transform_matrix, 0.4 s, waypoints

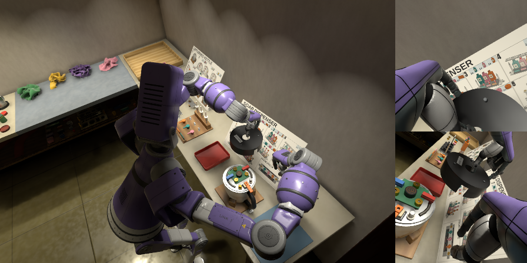R 482 -231 260, 0 0 -100, 17 98 0, 8, tips 15 31 124, 15 63 125, 7 43 74, -10 40 66. L 518 -8 282, 0 0 -100, -96 -28 0, 34, tips 15 -12 125, 15 -79 125, 7 -45 63, -10 -43 55. Base. Camera 2 -607 1151, 25 63 -74, 87 -48 -11
right matrix: -0.985 0.174 -0.004 0.482 0.174 0.985 -0.003 -0.231 0.003 -0.003 -1.000 0.260; gripper: 0.008; thumb: 0.015 0.031 0.124; index: 0.015 0.063 0.125; middle: 0.007 0.043 0.074; ring: -0.010 0.040 0.066
left matrix: 0.276 -0.961 0.001 0.518 -0.961 -0.276 0.001 -0.008 -0.001 -0.002 -1.000 0.282; gripper: 0.034; thumb: 0.015 -0.012 0.125; index: 0.015 -0.079 0.125; middle: 0.007 -0.045 0.063; ring: -0.010 -0.043 0.055
base: 0.000 0.000 0.000

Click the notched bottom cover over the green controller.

right matrix: -0.985 0.174 -0.003 0.482 0.174 0.985 -0.002 -0.232 0.003 -0.003 -1.000 0.261; gripper: 0.007; thumb: 0.015 0.030 0.124
left matrix: 0.268 -0.963 0.001 0.518 -0.963 -0.268 0.001 -0.008 -0.001 -0.002 -1.000 0.271; gripper: 0.019; thumb: 0.016 -0.034 0.121; index: 0.017 -0.057 0.121
